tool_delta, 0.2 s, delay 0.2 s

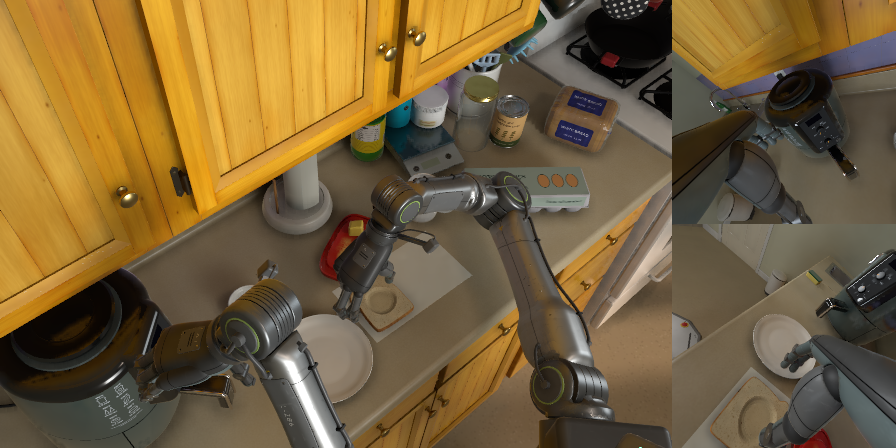R 69 1161 696, 12 99 11, -71 16 -69, 95, tips 18 -2 148, 28 110 149, 8 114 149, -12 48 79, -25 46 71. L -198 891 402, 0 100 0, 99 0 -10, 114, tips 18 13 147, 25 -124 148, 5 -124 149, -15 -125 145, -33 -123 122. Camera 2151, 0 80 61, 100 0 0

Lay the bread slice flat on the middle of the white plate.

R500501505500500500468t500517500i500483500m500482500r500500501l500500500 L500500500500500500500
